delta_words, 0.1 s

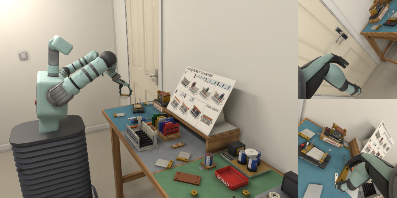R -176 494 1516, -1 100 -1, 98 0 -18, 51, tips 13 7 105, 17 70 105, 3 70 105. L -382 465 1998, 0 100 0, -97 0 -25, 66, tips 13 0 105, 18 -79 105, 3 -79 105. Base. Camera 658, -1 33 94, 100 2 0

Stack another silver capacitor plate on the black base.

R right 1 near 1 close 15t501520498i500487498m500493499 L right 1 near 1 open 1t500500500i500500500m500500500 B497520499
